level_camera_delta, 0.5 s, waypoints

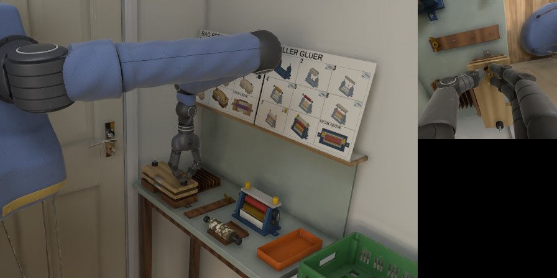R -54 713 1503, 2 100 -1, -91 1 -42, 7, tips 0 -15 176, 15 14 179, -15 15 178. Base. Camera 837, 2 35 94, 100 -5 0

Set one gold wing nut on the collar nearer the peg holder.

R500501500500511500502t500498500i500502500m500502500 B500500500
